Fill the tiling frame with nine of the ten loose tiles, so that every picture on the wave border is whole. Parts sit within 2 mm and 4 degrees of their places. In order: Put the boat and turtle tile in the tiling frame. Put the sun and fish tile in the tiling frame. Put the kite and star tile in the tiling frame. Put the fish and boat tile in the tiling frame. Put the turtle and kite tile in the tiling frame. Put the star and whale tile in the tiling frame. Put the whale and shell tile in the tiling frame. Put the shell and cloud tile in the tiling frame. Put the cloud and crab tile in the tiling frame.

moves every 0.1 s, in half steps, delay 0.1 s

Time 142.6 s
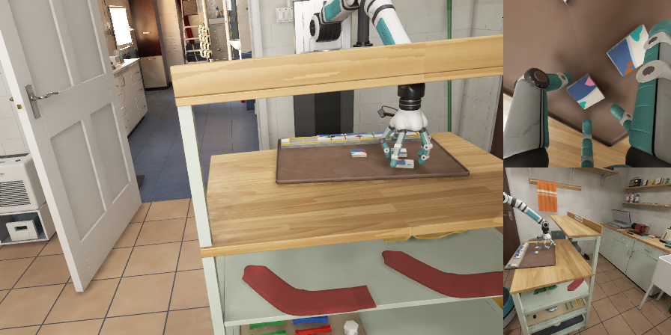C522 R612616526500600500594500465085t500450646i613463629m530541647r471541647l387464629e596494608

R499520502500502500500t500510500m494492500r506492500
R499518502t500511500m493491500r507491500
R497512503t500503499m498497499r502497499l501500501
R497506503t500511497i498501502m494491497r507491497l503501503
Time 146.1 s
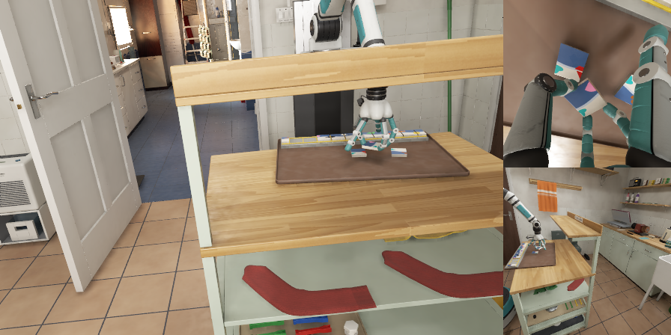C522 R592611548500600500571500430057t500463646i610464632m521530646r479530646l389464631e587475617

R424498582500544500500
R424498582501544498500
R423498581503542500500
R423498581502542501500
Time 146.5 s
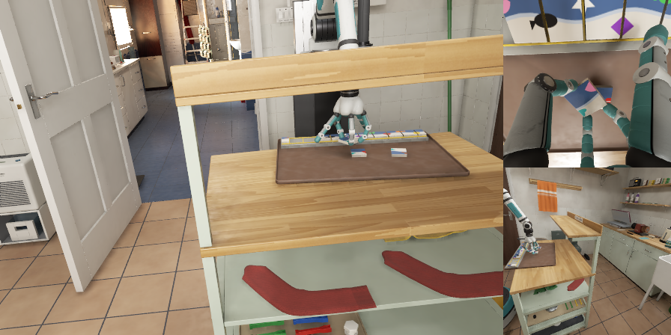C522 R573611568501600500541499409057t500463646i610464632m521530646r479530646l389464631e577464626

R424498582502544501500
R424498582500544500500
R427500579500542500500
R434506570502536501500
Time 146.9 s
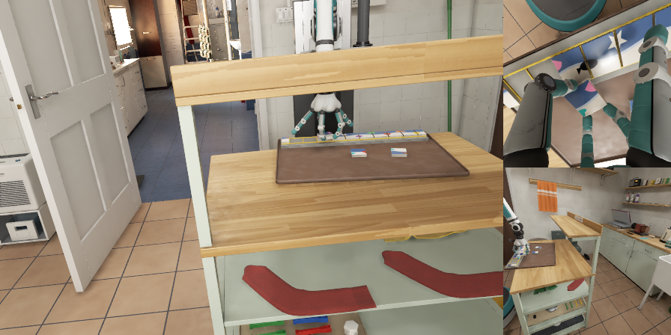C522 R559611583501600499513499401057t500463646i610464632m521530646r479530646l389464631e570460631

R448512558502530501500
R463512540502522501500
R476510525500512500500
R490504512500506500500
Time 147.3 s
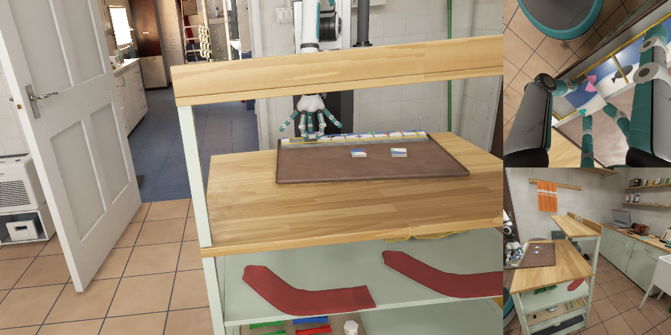C522 R549614594500600500492500400057t500463646i610464632m521530646r479530646l389464631e563458635

R498500506
hold
hold
hold
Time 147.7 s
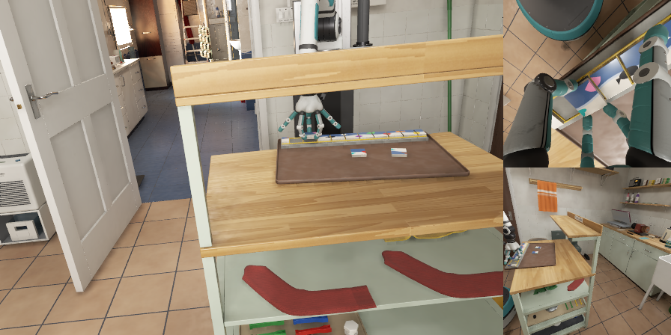C522 R548614595500600500491500400057t500463646i610464632m521530646r479530646l389464631e562458635

R498504499
R498512499
R499512502
R499508502
R499504502
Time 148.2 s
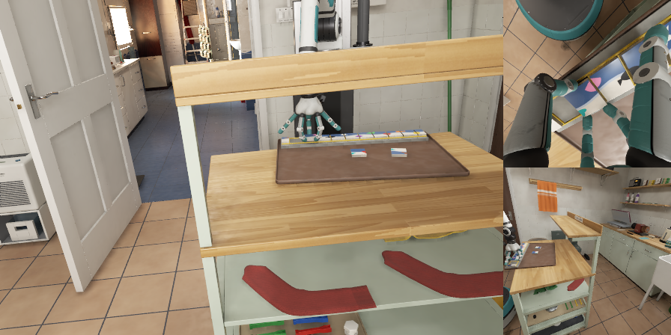C522 R548616595500600500491500400057t500463646i610464632m521530646r479530646l389464631e561460633

hold
hold
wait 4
R499502502t500507498m497495498r503494498
Rt500501500i501500500m500499500r500499500
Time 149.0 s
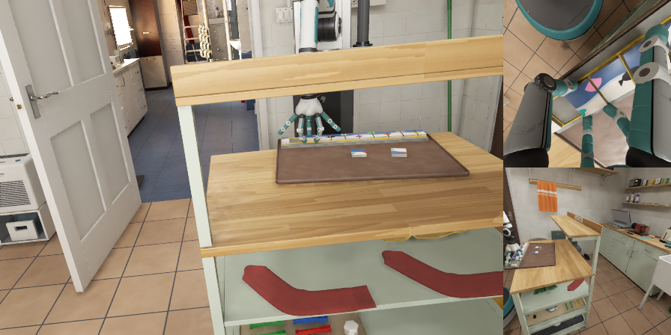C522 R548617595500600500491500400057t500463646i610464632m521530646r479530646l389464631e561460632

R500502503t500500499m500501500r500501500
R500500503t500500499m501501500r499501500
R499494502i499500501m501501500r499501500
R499484502t500499500i500499500m501501500r499501500
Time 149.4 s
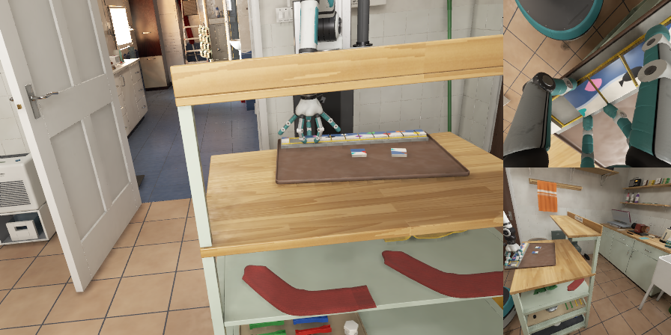C522 R548617595500600500491500400060t500461646i610465632m521531646r479531646l389464631e561461632

R500474503t500496500m503504500r497504500
R502470501500498500500t500491500i502500499m506507500r494507500l499500499
R505476497500492500500t500490501i502500498m507509501r493509501l498499498
R512486492500484500500i502500498r494506501
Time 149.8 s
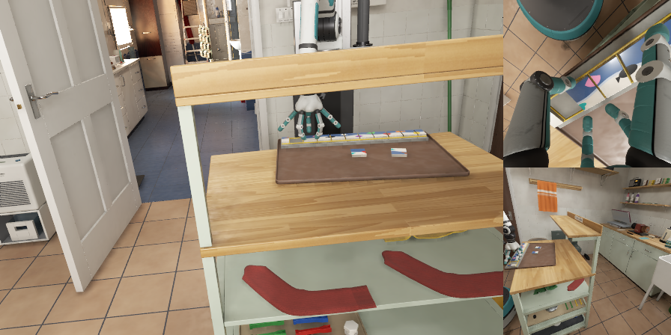C522 R548613595500600500491500400070t500456646i610464631m524534646r476535646l389464631e562458635

R526494485500468500500i502499498
R539498476500452500500i504499496r498502500
R551498468500436500500
R560498464500426500500i503499497
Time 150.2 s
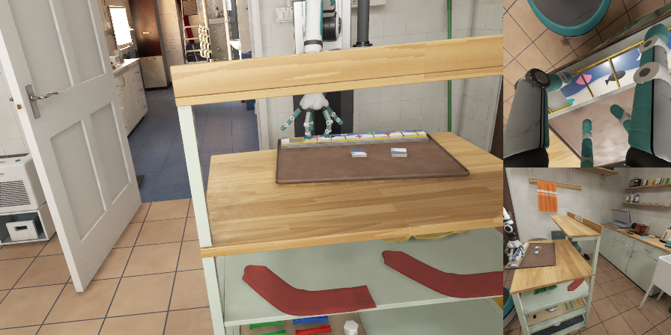C522 R553611591500600500515500401085t500450647i610464632m529541647r470541647l388463630e566457635

R564498462500422500500i502499498
R562498461498422499500
R561498463498422499500i503499497
R561498463500422500500
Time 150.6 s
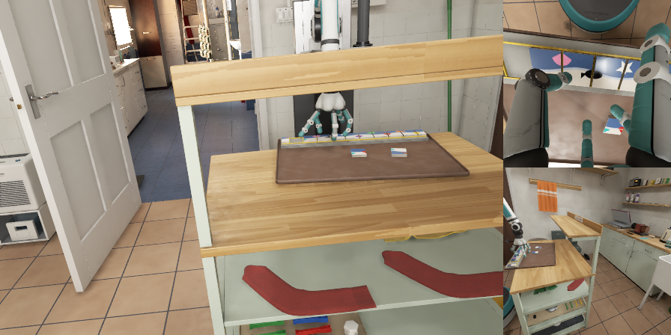C522 R567611583500600500566500425086t500449647i611464631m529541647r470542647l388463629e573459631

R562498461500422500500
R562498461498422499500
R561500463500422497500
R559498461500422497500
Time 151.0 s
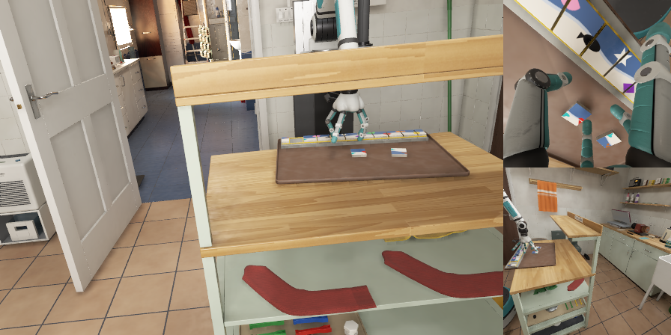C522 R581611574499600500597501476086t500449647i611464631m529541647r470542647l388463629e581462628

R562498461500422500500
R562498461500422500500
R561498463498422499500
R559498461498422499500
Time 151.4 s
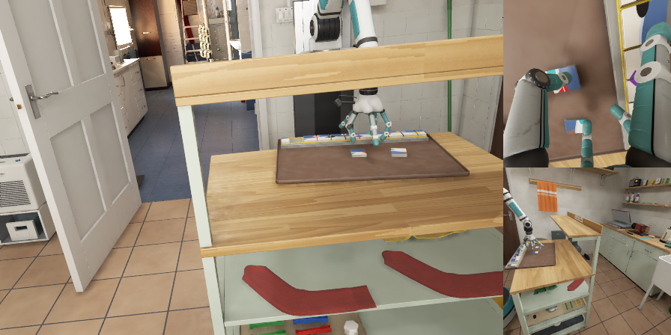C522 R596611564500600501591500541086t500449647i611464631m529541647r470542647l388463629e590467623

R561504463498422499500
R561508463498422499500
R553512466500432500500
R542514473500444500500
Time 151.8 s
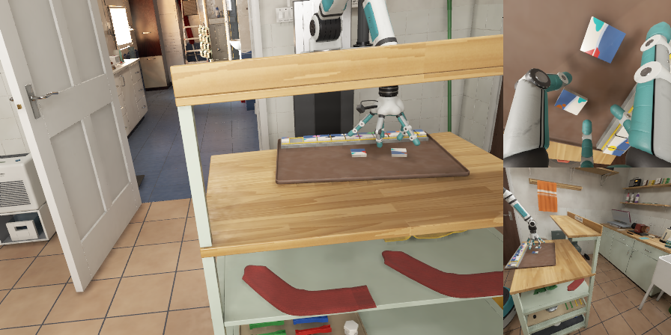C522 R610613555500600500553500585086t500449647i611464631m529541647r470542647l388463629e597473619

R528512482500462497500
R516508490500478497500
R507504498498490499500
hold
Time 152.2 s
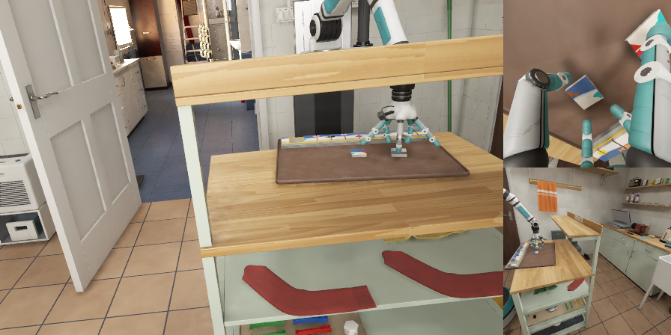C522 R615615551500600501530499595086t500449647i611464631m529541647r470542647l388463629e599477617

hold
R499498502500500500500
hold
hold
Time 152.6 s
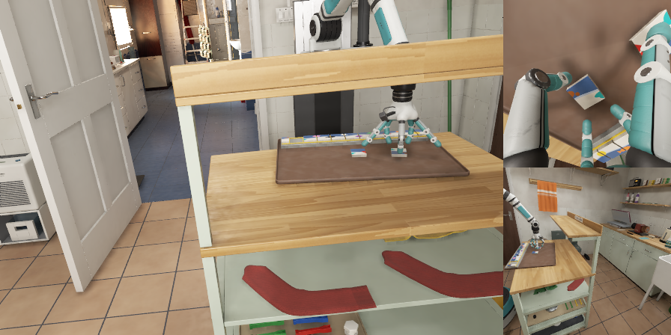C522 R616616551500600500529500596086t500449647i611464631m529541647r470542647l388463629e599477617

hold
R497506503t500504500i501500498m498497500r502497500
R496516502t500507500m496494500r504494500
R497520500t500510500m494491500r506492500
R499518502i503499497m494491500r507491500
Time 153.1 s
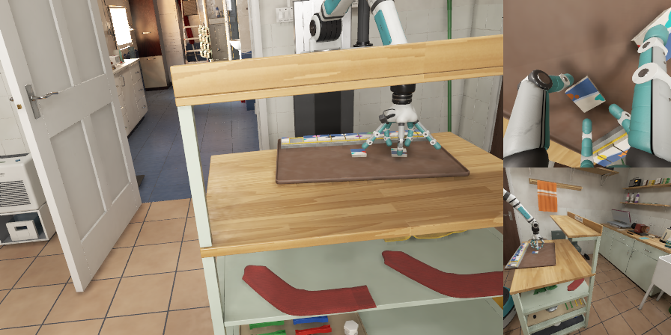C522 R616619551500600500529500596073t500456647i609465633m526536647r473537647l388463629e599479616

R500512503t500506500m497495500r503495500
R499506502t500505500m497496500r503495500
R499502502t500506498i503499497m497496498r503496498
Rt500511496i499500500m493491497r506492497l503501503
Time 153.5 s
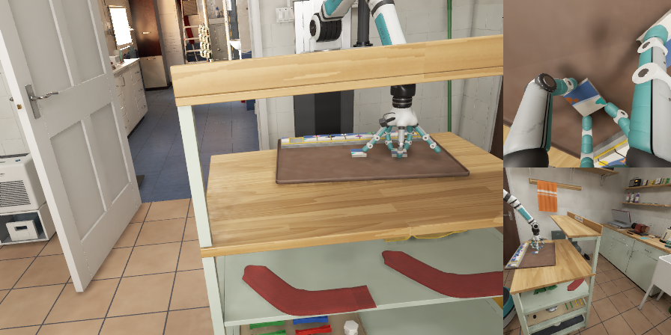C522 R616620551500600500529500596062t500462647i609465632m523532647r477531647l388463629e600480615

Rt500513495i496501503m492489496r507491496l506502505
Ri495501504m494490497l506502505
Ri496501503r505491497l506502505
Rl506502505
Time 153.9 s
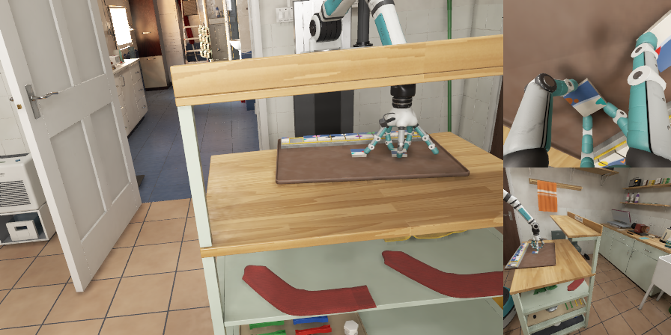C522 R616621551500600500529500596058t500463646i602467638m522530646r479531646l394465635e600480615

Ri498501501l506502505
Rl506502504
Rl503501502
hold
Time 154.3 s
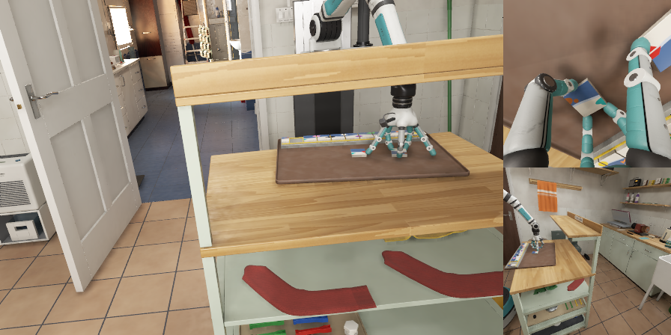C522 R616621551500600500529500596058t500463646i597468642m522530646r479530646l401468640e600480615

Ri505498496l495499496
Ri505498496
Rl495498496
Rl494498495
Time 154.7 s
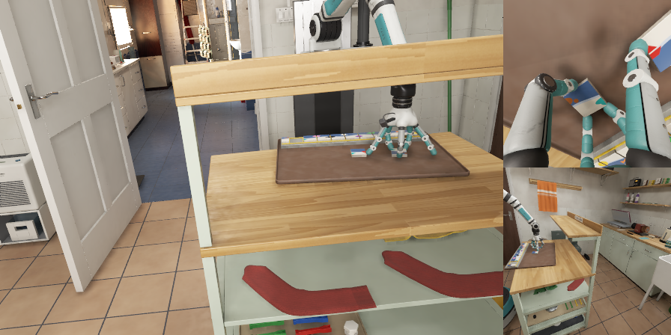C522 R616621551500600500529500596058t500463646i596469643m522530646r479530646l397467637e600480615

Rl494498495
Rl495498495
Rl495498495
hold
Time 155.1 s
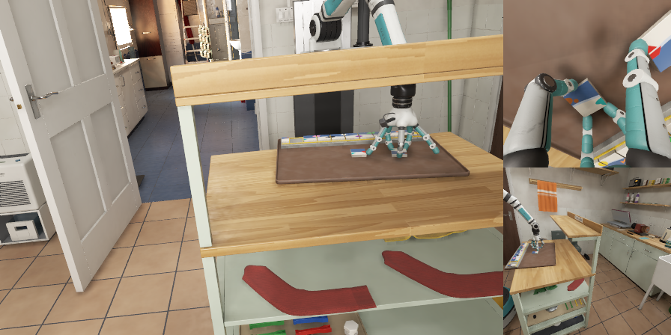C522 R616621551500600500529500596058t500463646i596469643m522530646r479530646l390464631e600480615

hold
hold
R497494503
R497488503
R492476506500508500500
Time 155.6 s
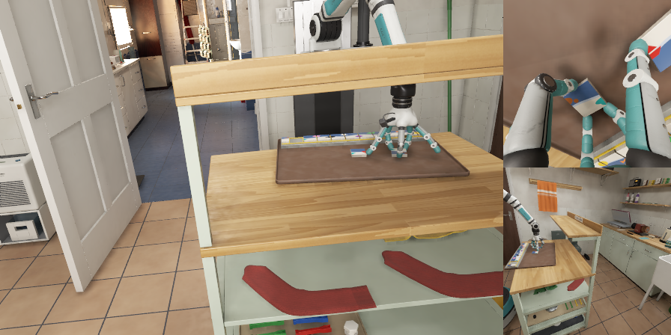C522 R616620551500600500529500596058t500463646i596469643m521530646r479530646l388463629e600480615

R482466511500518500500
R466462518498532499500
R450464528500548500500
R436474535500564500500
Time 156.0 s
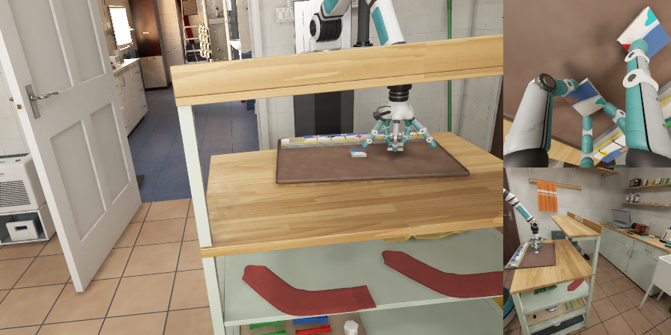C522 R612614553500600500542500591058t500463646i596469643m521530646r479530646l388463629e597474619

R428486541500574500500
R424494546500578500500
R424496543500578500500
R424498543502578501500
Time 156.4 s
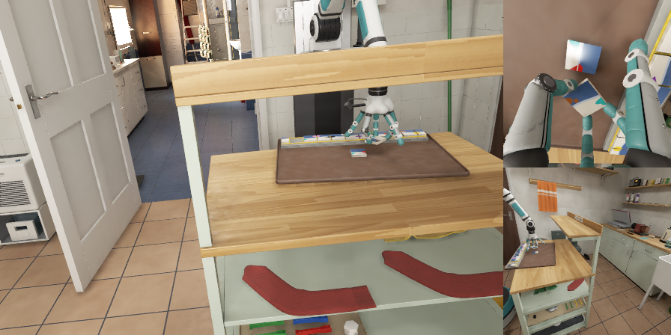C522 R597611562500600500582500557058t500463646i596469643m521530646r479530646l388463629e589467623

R424498543502578501500
R424498543500578500500
R423498544500578500500
R423498544500578500500
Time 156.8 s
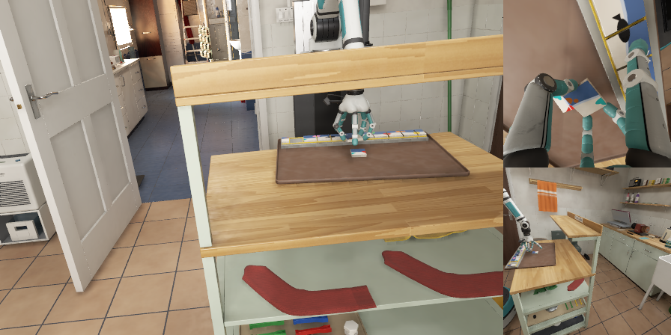C522 R581611571500600500600500501058t500463646i596469643m521530646r479530646l388463629e581463627

R424498543502578501500
R424498543502578501500
R424498543502578501500
R424498543500578500500
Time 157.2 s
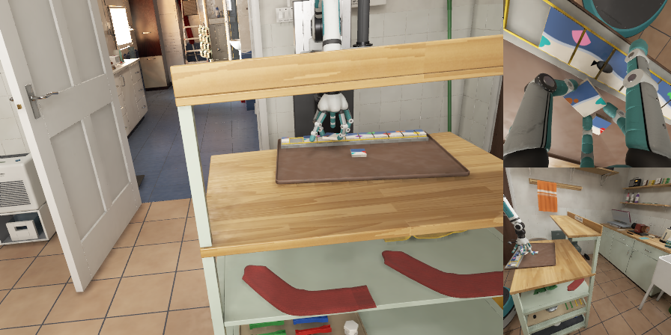C522 R562611581500600500579500438058t500463646i596469643m521530646r479530646l388463629e570459631

R424498543499578502500
R425500544502578501500
R427500542502576501500
R433506538500568500500
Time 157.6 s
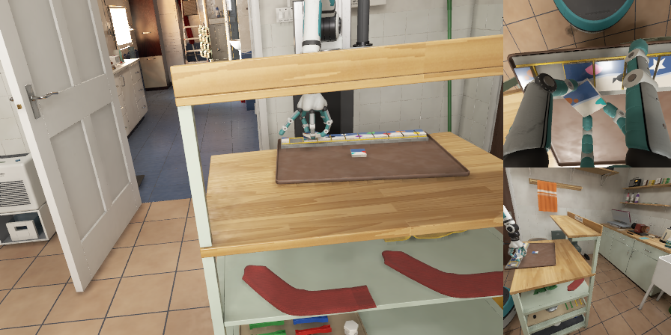C522 R548611589500600500537500407058t500463646i596469643m521530646r479530646l388463629e563458634

R446512530500556500500
R463512521502538501500
R478508513500522503500
R491504508499510502500
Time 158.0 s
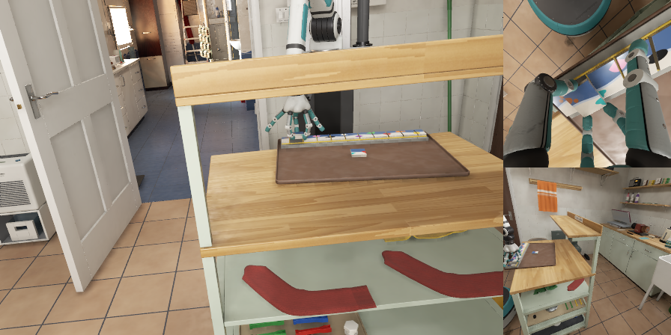C522 R536613596501600500496500400058t500463646i596469643m521530646r479530646l388463629e555459636

hold
hold
hold
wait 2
R500504500
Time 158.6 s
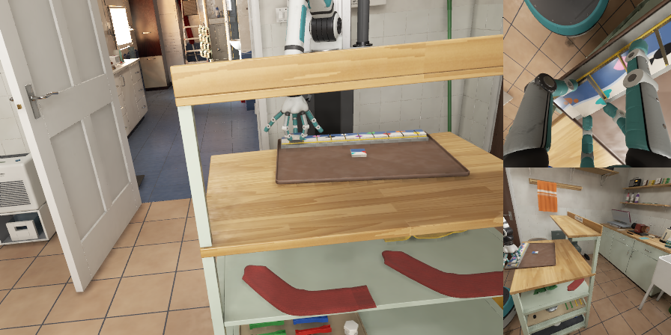C522 R535614597500600500491500400058t500463646i596469643m521530646r479530646l388463629e555460636

R501512498500502500500
R503512500
R502508501
R499504502
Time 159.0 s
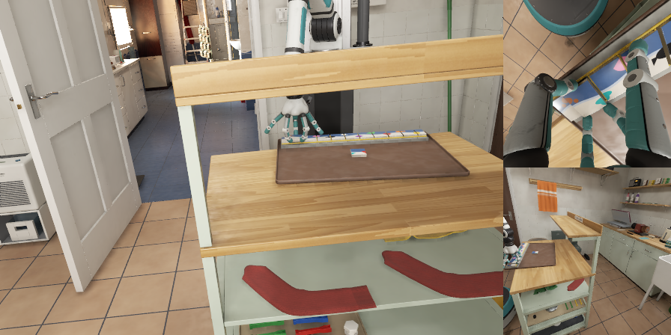C522 R535616596500600500490500400058t500463646i596469643m521530646r479530646l388463629e554461635

R499502502
Ri506499496
hold
hold
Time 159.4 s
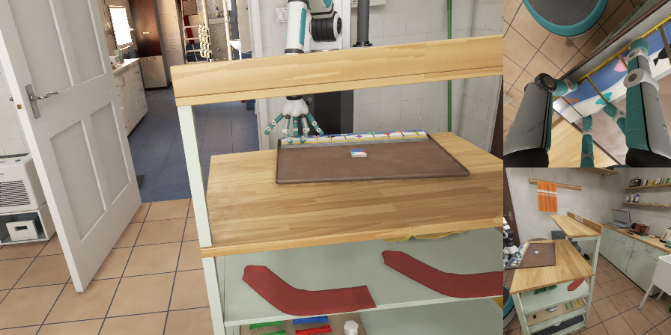C522 R535617596500600500490500400058t500463646i597468642m521530646r479530646l388463629e554462634

Ri505499496
Ri505498496
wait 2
R500502503t500506498i502499499m497495499r502496499
Rt500499500i499501501m500499500r500499500
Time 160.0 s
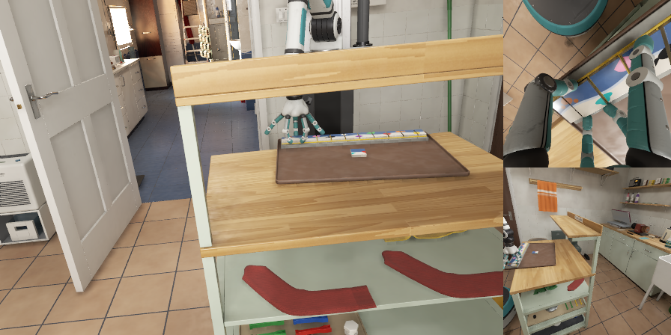C522 R535617596500600500490500400058t500463646i600468640m521530646r479530646l388463629e554462634

Rm501500500r500501500
Rm501501500r499501500
R499492502t500500499
R499484502t500499500m501501500r499501500
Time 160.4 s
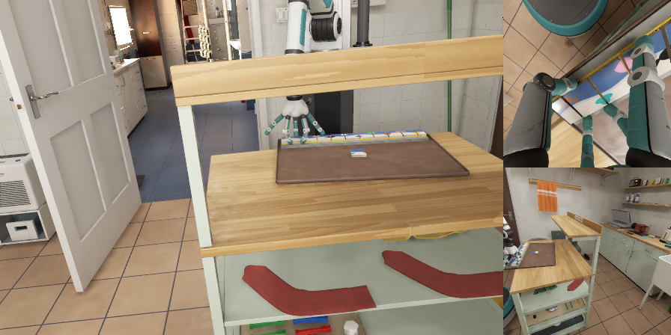C522 R535617596500600500490500400061t500461646i600468640m522531647r478532646l388463629e554462634

R500476500t500495500i501500500m503504500r497503500
R502472501i507497495m504505500r497504500
R500476503i509496493r497503500
R499484502i507497495
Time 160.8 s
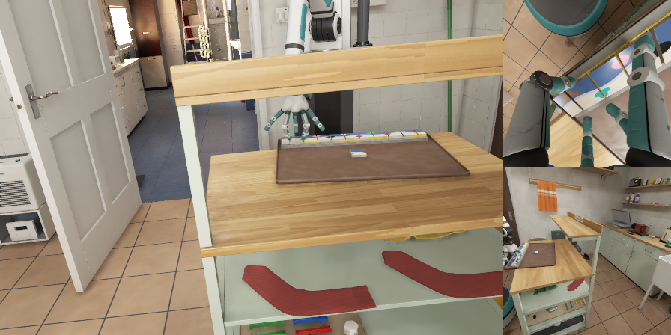C522 R535612596500600500490500400071t500456646i604467637m525536647r475535646l388463629e556458638

Ri504498496l500500501
Ri504499496
Rl500500501
Ri504499496
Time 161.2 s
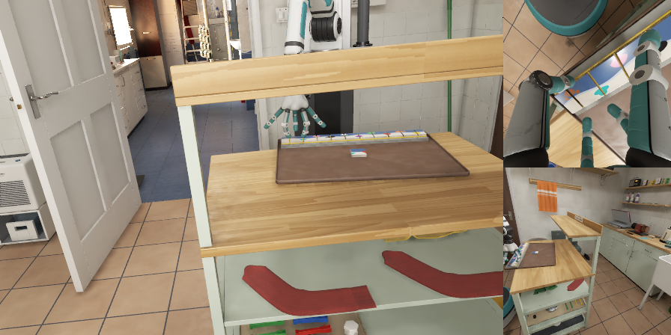C522 R535611596500600500490500400073t500456646i606466636m526536647r474536646l387463629e556458638

R500498503
Rl499500499
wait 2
Rt500476500i501499499m509512501r491512501l495499495
Rt500482501i499500501l506502505
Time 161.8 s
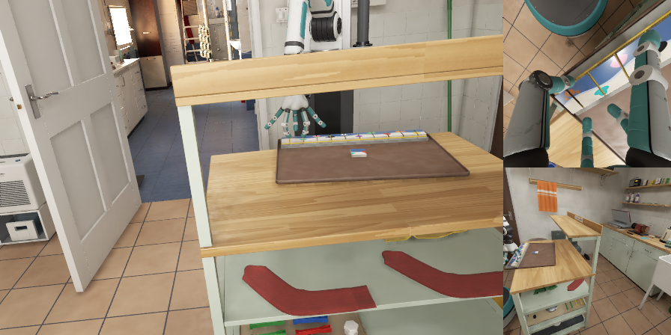C522 R535611596500600500490500400074t500455646i605466636m526537647r474536646l389464631e556458638

Rt500487501i495501504m509512501r491512501l508503507
Rt500494502i495502504m509512500r491512500l511503509
Rt500495502i495502504m509512499r491512499
Rt500494501m509512498r491512498l505501503
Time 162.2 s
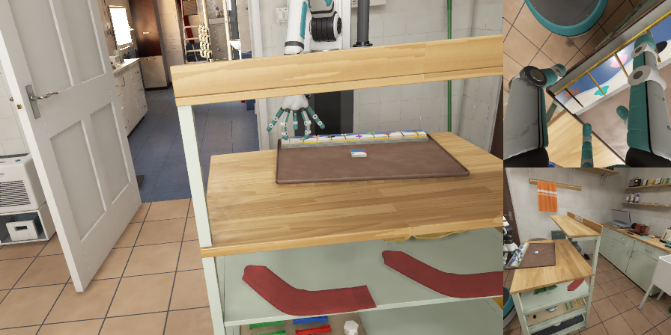C522 R535611596500600500490500400114t500435649i600467640m538553648r462552648l398467639e556458638

Rt500492500m509512497r491512497l503501502
Rt500492500i498501501m509512496r491512496l504501502
Rt500493500m509512496r491512496l505502503
Rt500493500i497501501m509512495r491512495
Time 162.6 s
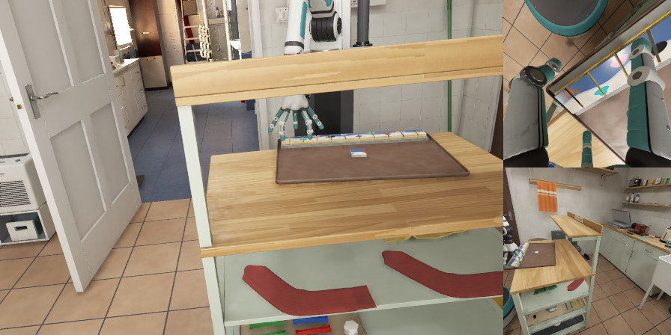C522 R535611596500600500490500400145t500425649i597469642m549568645r451567644l404468642e556458638

Rt500493499i496501502m509512494r492512494l505502502
Rt500493499i494502503m508512493r492511494
R502498501t500491498i494502503m507510494r494509496l504501501
R510498503t500493498m505507495r496506497l505502502
